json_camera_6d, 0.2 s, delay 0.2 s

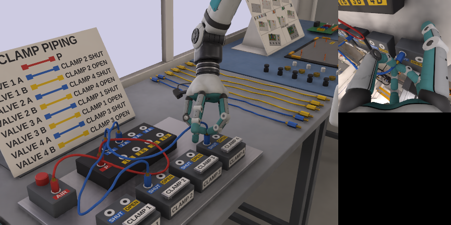R 93 54 950, -3 98 -19, 100 2 -7, 3, tips 0 -7 132, 89 -29 145, 4 10 132, -7 8 132, -90 -29 145. Base. Camera 558, -1 -89 -45
{"arm": {"position": [0.093, 0.054, 0.950], "rotation": [0.069, 0.195, 0.978, 0.997, 0.019, -0.074], "gripper": 0.003, "thumb": [0.000, -0.007, 0.132], "index": [0.089, -0.029, 0.145], "middle": [0.004, 0.010, 0.132], "ring": [-0.007, 0.008, 0.132], "little": [-0.090, -0.029, 0.145]}, "base": [0.000, 0.000, 0.000]}

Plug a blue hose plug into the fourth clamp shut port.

{"arm": {"position": [0.093, 0.054, 0.950], "rotation": [0.069, 0.194, 0.979, 0.997, 0.020, -0.074], "gripper": 0.017, "thumb": [0.000, -0.017, 0.132], "index": [0.112, -0.036, 0.130], "middle": [0.011, 0.014, 0.133], "ring": [-0.010, 0.014, 0.132], "little": [-0.108, -0.035, 0.134]}, "base": [0.000, 0.000, 0.000]}
